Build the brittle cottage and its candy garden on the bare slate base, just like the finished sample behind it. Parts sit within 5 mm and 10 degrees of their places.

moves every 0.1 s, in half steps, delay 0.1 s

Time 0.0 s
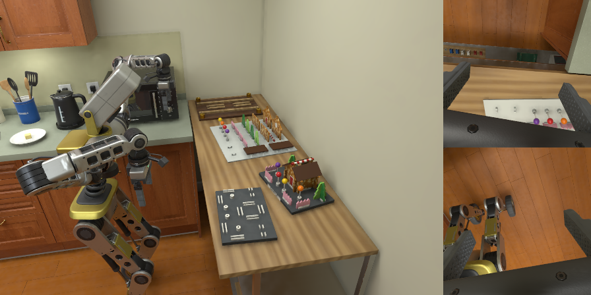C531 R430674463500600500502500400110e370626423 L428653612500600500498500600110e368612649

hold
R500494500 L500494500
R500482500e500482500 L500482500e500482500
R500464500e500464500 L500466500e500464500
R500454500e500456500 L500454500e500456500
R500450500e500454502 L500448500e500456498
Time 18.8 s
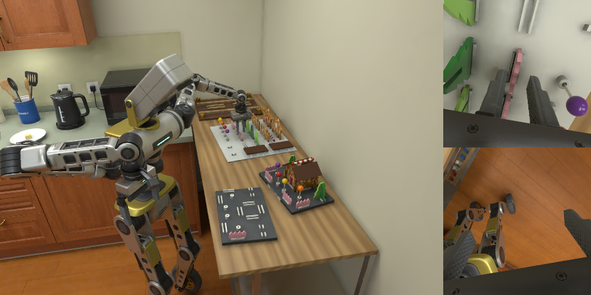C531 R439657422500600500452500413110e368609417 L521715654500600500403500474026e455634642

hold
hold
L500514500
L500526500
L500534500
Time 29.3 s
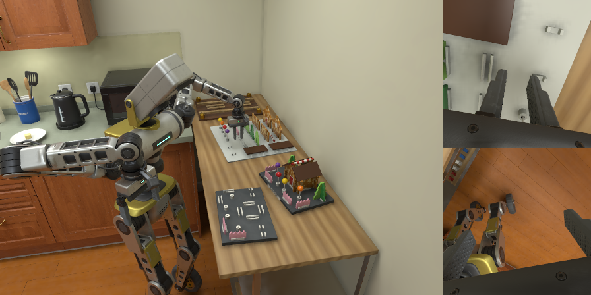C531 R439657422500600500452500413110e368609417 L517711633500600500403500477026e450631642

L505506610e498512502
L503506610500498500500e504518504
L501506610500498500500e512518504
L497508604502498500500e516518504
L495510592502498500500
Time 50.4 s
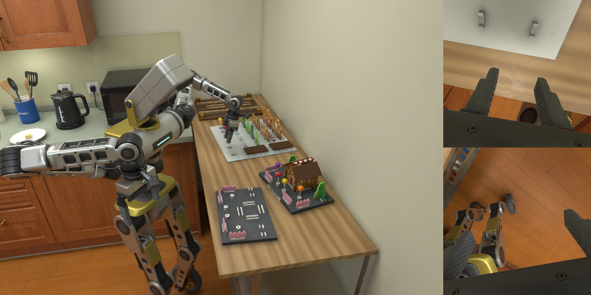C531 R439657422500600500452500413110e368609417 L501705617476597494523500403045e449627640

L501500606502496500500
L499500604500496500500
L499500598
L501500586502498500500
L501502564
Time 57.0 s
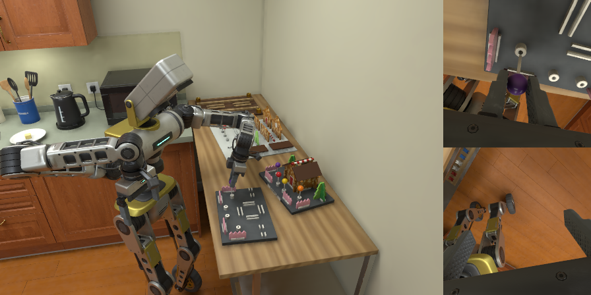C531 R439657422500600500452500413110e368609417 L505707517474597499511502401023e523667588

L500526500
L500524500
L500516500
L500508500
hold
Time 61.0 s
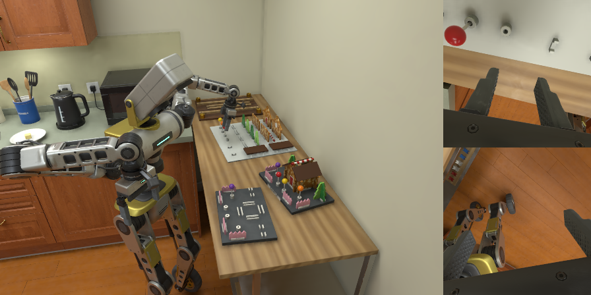C531 R439657422500600500452500413110e368609417 L498704648476597494525500403045e442631641

L497510586
L499508564
L499504540e510512504
L500502518
hold
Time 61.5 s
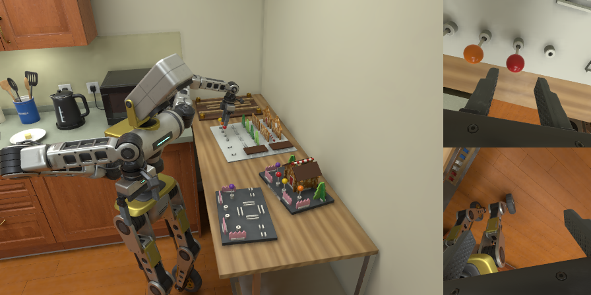C531 R439657422500600500452500413110e368609417 L497705663476597493526499404045e445633641

hold
hold
hold
L500512502
L500526504
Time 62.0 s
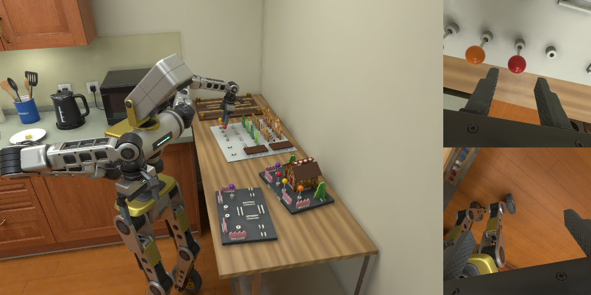C531 R439657422500600500452500413110e368609417 L497706663476597493526500404045e445633642

L502536504
L500536502
L500526500
L500514500
L500506500
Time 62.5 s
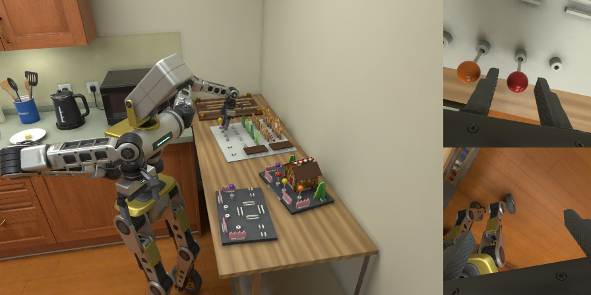C531 R439657422500600500452500413110e368609417 L497714664476597493526500404045e447635642

hold
L500500500500500500475
hold
hold
hold
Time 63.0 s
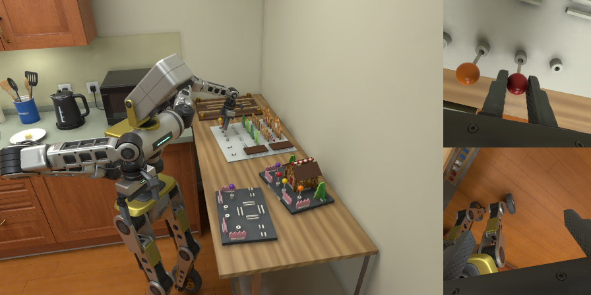C531 R439657422500600500452500413110e368609417 L497714664476597493526500404023e447636642

hold
L500500500500500500496
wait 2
L500484500
L500468498
L502466490
L506472478e490494498
L507480452e488496498
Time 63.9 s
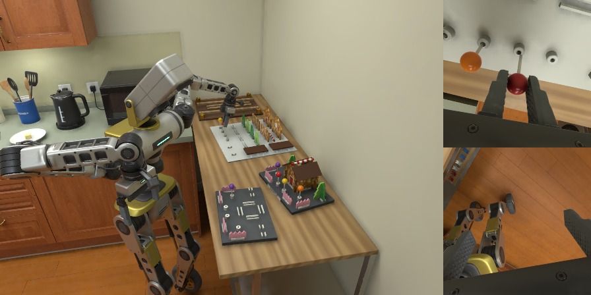C531 R439657422500600500452500413110e368609417 L498708661477597493526500404023e446633642

L507484428
L507482410500502500500
L507480400
L505482396500502500500e498494498
L505482396500504502500e504498500
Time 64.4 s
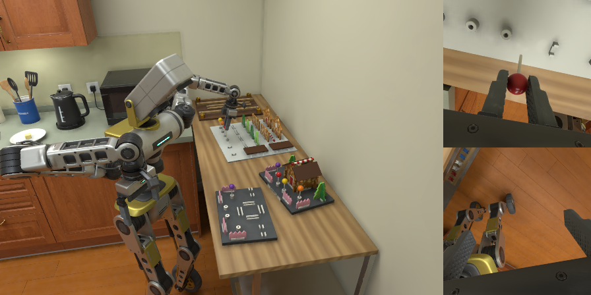C531 R439657422500600500452500413110e368609417 L499703637477597495525501403023e443630640

L505482396e514500502
L505482394498502500500
L503482396498502500500
L503484396
L503484396500502500500
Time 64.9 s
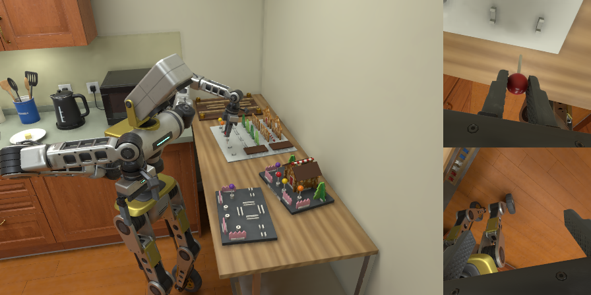C531 R439657422500600500452500413110e368609417 L501698608476597495522501403023e450630641

L503484396500504500500e564522503
L503486396e576530501
L501486394498502502500e590532495
L501486394498502502500e602536485
L501486396500504500500e612550475
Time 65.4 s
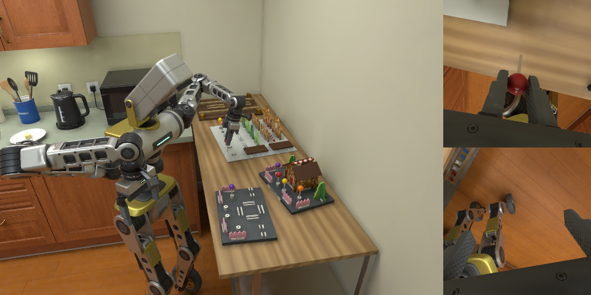C531 R439657422500600500452500413110e368609417 L501694579475597496519501402023e473638640

L501488396
L501488394500502500500
L499490394498502502500
L499492394498502502500
L499492394500502500500
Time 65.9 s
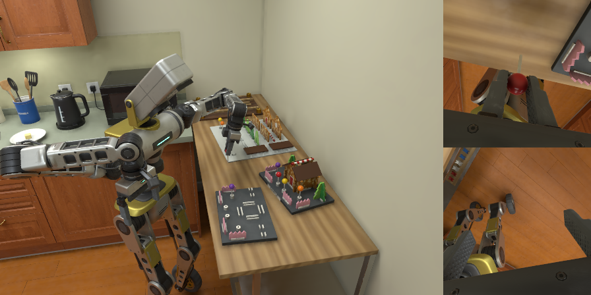C531 R439657422500600500452500413110e368609417 L501690550475597497517501401023e506655621

L499494394500502500500
L497496392500504500500e569516389
L497500394e555494391
L495502394498502500500e541490393
L495508394498502500500e531488398
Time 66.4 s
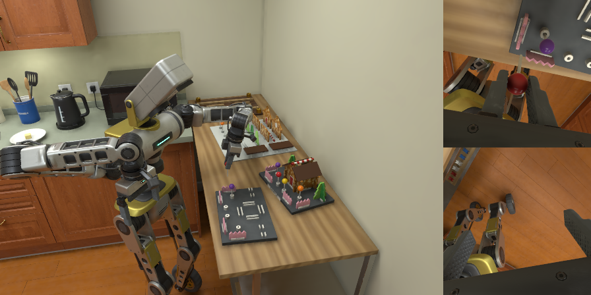C531 R439657422500600500452500412110e368609417 L500690521474597498514502401023e524658590

L495520398498504500500e521494404
L493534408e509510410
L493550432498502500500
L493562456498502500500
L498556480
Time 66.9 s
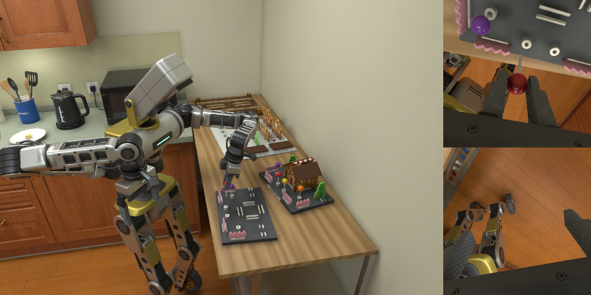C531 R439657422500600500452500413110e368609417 L498700499474597499511502401023e526662570

L500538494
L500518500
L500506502
hold
hold
L498502502506500496500
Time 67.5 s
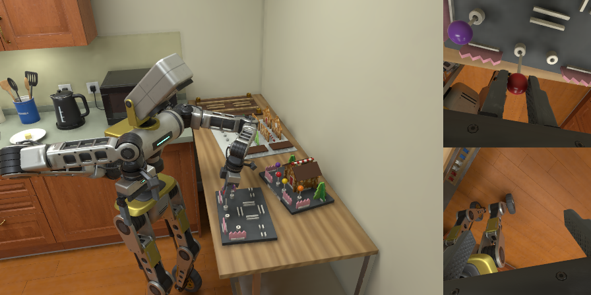C531 R439657422500600500452500413110e368609417 L498705499474597498511501401023e526664570

L498504502510502494500
L498506500
L498508500
L500518500
L500524500
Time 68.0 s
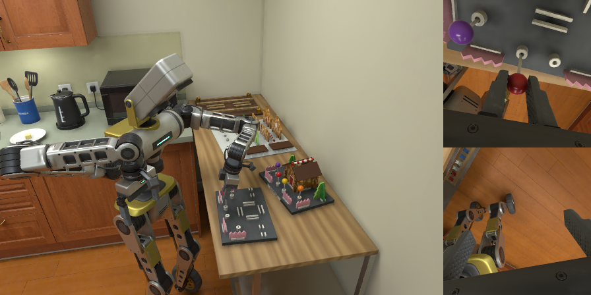C531 R439657422500600500452500413110e368609417 L498707499477597503511505401023e526665567

L500522500
L500516500
hold
hold
L500500500
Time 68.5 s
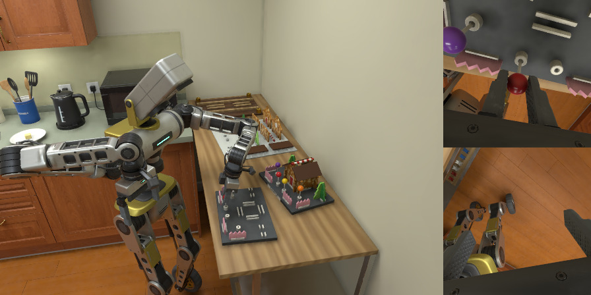C531 R439657422500600500452500413110e368609417 L498712499477597503511505401023e525666568

hold
L500500500500500500516
hold
hold
hold
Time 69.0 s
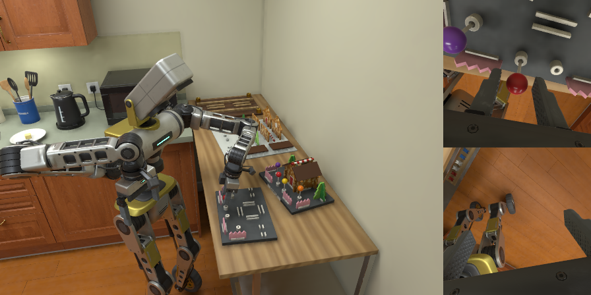C531 R439657422500600500452500413110e368609417 L498712499477597503511505401039e525666568

hold
hold
hold
L500482500
L502462504
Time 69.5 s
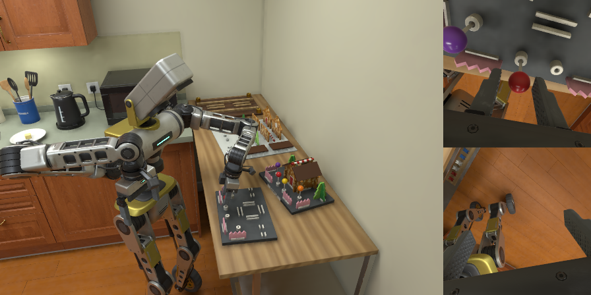C531 R439657422500600500452500413110e368609417 L498711499477597503511505401039e525666568

L506450520
L511450542500498500500
L513460572
L513474596500498500506
L511484608500496500500
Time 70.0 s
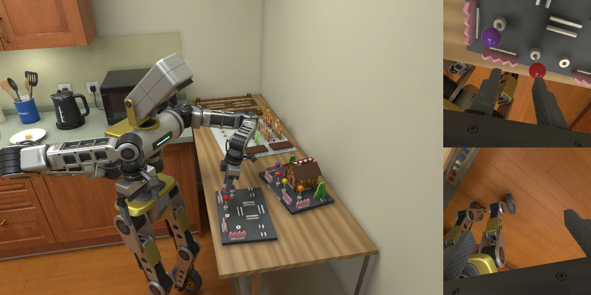C531 R439657422500600500452500413110e368609417 L500699511477597502512505401039e525660583

L507490610
L505494610500498502500
L503498610500498502500
L503500612500498500500
L501502612500498500500
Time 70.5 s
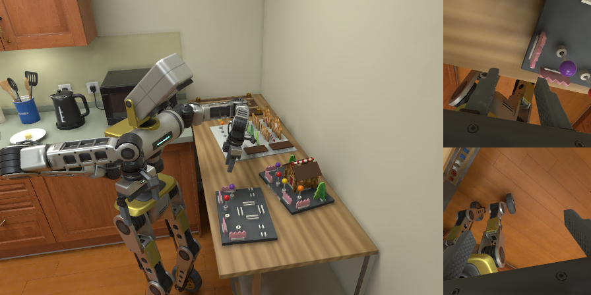C531 R439657422500600500452500413110e368609417 L502697541477597500515504401045e511655615

L501502610500496502500
L501502610500496502500
L501502612
L499504612500498500500e377460562
L497506612500496500500e379466544
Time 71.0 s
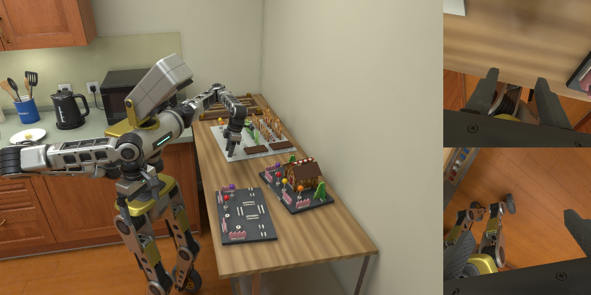C531 R439657422500600500452500413110e368609417 L502698572476597499517503402045e480643638

L497506610498496500500
L497506610
L497506610500498500500
L497506612
L497506612500498500500e438488497
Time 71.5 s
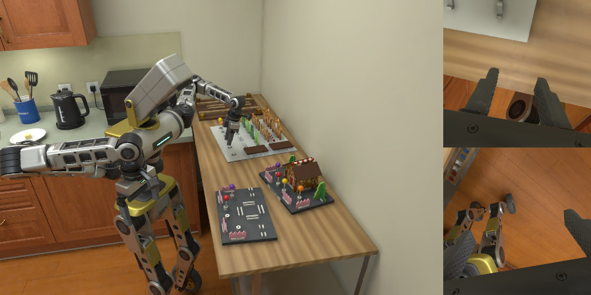C531 R439657422500600500452500413110e368609417 L501700603476597497520502402045e452635642

L495506610500498500500e448496497
L493508610500498500500e458498497
L493508610500498500500e470498496
L493508610500498500500e480502498
L493508608500498500500
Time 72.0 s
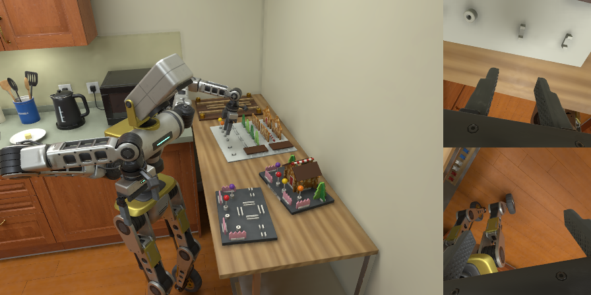C531 R439657422500600500452500413110e368609417 L500702636476597495523500403045e442635641

L491508610500496500500
L489508610
L489508608502498500500e514512504
L487508602502498500500
L485508590500498500500
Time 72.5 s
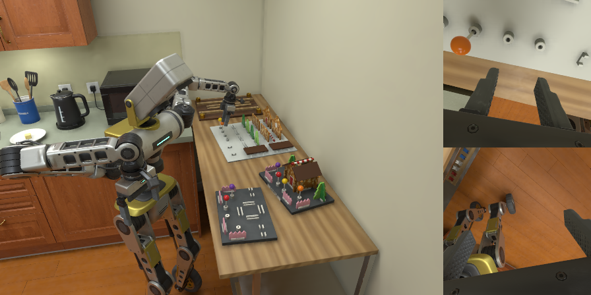C531 R439657422500600500452500413110e368609417 L497704664476597494526500403045e444636642

L487506566
L491504540
L496502518
hold
hold
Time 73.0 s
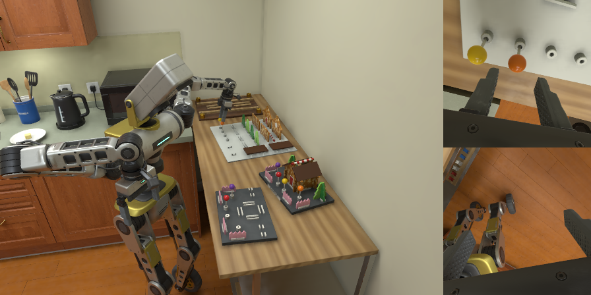C531 R439657422500600500452500413110e368609417 L493705677476597493526500404045e447637642

hold
hold
L500514502
L500528504
L502536502
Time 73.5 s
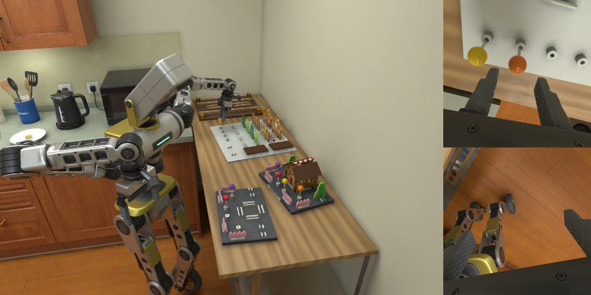C531 R439657422500600500452500413110e368609417 L493707677476597494526500404045e447638643

L502536500
L500528500
L500516500e498510500
Le496510500
hold
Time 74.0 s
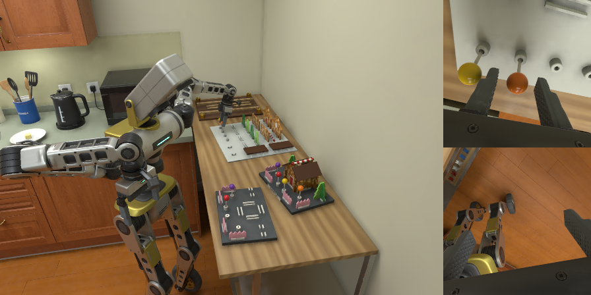C531 R439657422500600500452500413110e368609417 L494714677476597494526500404045e448641643

hold
L500500500500500500475
hold
hold
hold
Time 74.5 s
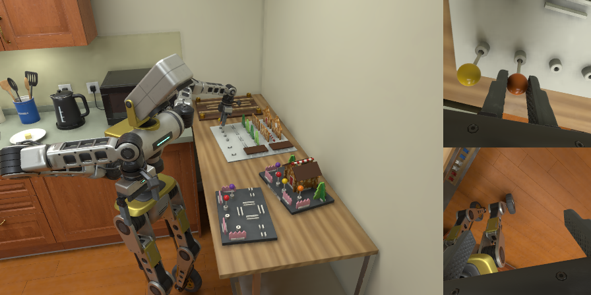C531 R439657422500600500452500413110e368609417 L494714677476597494526500404023e448642643

hold
L500500500500500500496
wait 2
L500482500
L500468498
L500466488
L502474474
L503480446
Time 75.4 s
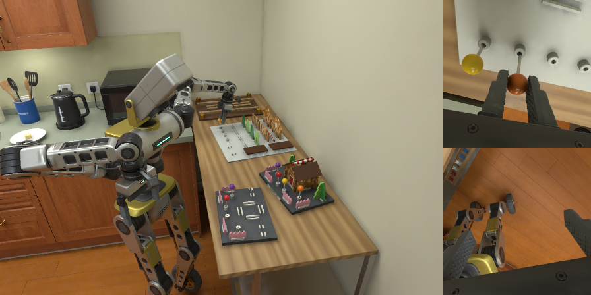C531 R439657422500600500452500413110e368609417 L494708675477597494526500404023e446638643

L507484418500502500500
L509486402e472488494
L509486396e474492494
L509486392498502500500e486494496
L509484392e496494498
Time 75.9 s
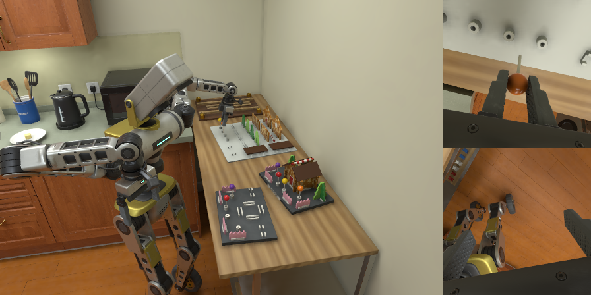C531 R439657422500600500452500413110e368609417 L496704651477597495525501403023e439635641

L509484392500502500500e502496500
L509486392500502500500
L509486392
L509486392498502502500
L509486392e546506505
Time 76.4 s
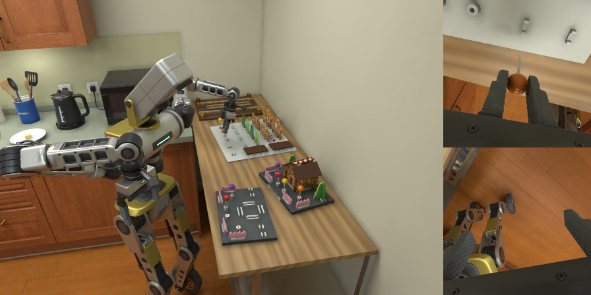C531 R439657422500600500452500413110e368609417 L498700621476597496523502403023e444633641

L509486392500502500500e552514507
L509486394500502500500e566516505
L509488392498502500500e580520501
L511488392498502500500
L511488392500502500500
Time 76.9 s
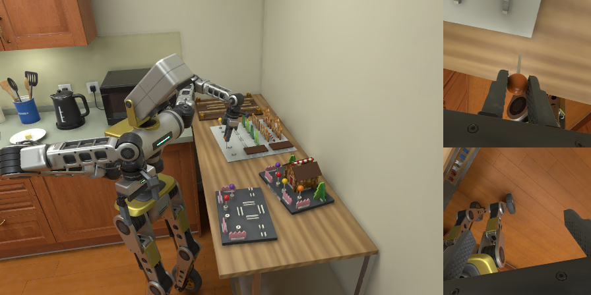C531 R439657422500600500452500413110e368609417 L500696591476597497520502402023e464638642

L509488392500502502500
L509490392500502502500
L509490394500502500500
L509490392
L509490392500502500500
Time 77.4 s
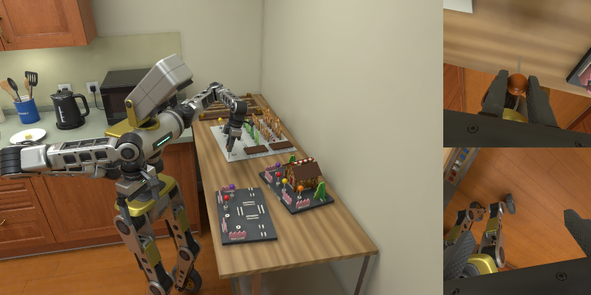C531 R439657422500600500452500413110e368609417 L503693562475597498518502402023e497650629

L509490392e603536397
L509492390500502500500
L507492392
L507494392498502500500
L509494390498504500500e547498391
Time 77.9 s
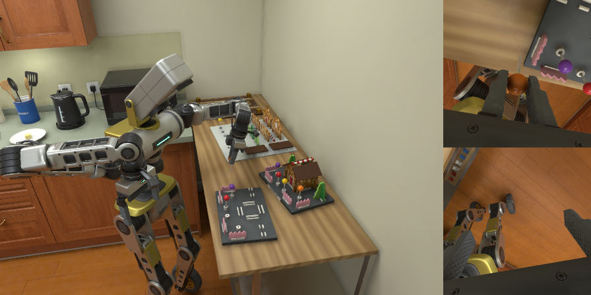C531 R439657422500600500452500413110e368609417 L506690529475597499516503401023e521658599

L509496392500504500500e537484394
L509498392e527482396
L509500392498502500500e517490396
L509500392e507496394
L509504392500502500500
